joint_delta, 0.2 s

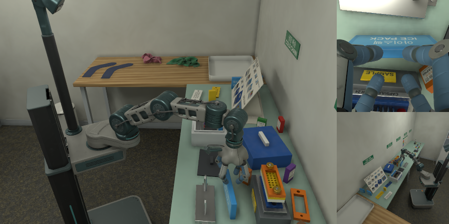R joints 46 9 52 43 -3 85 -74, 474 -541 991, 0 0 -100, 93 36 0, 46, tips 0 -33 158, 32 0 157, 0 32 157, -33 0 158. Torso joints 593. Base. Camera -34 -1209 1789, 31 80 -52, 92 -39 -5

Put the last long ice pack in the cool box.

R490506506545539453465510t500495500i505500501m500505501r496500500 B500500500
